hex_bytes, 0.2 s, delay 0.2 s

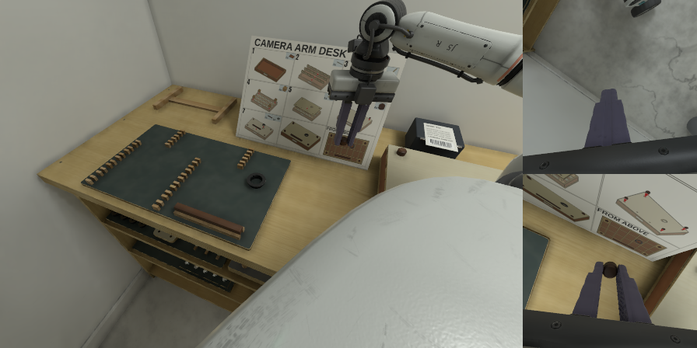R 211 360 470, 0 100 0, 100 0 -9, 21. L -452 306 -128, 0 100 0, 41 0 -91, 0. Base. Head -42 46. Camera 466, 0 72 69, 100 0 0

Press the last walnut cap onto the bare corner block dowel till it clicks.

800800800800800800FFF800800800800800800FF88008006A1800800
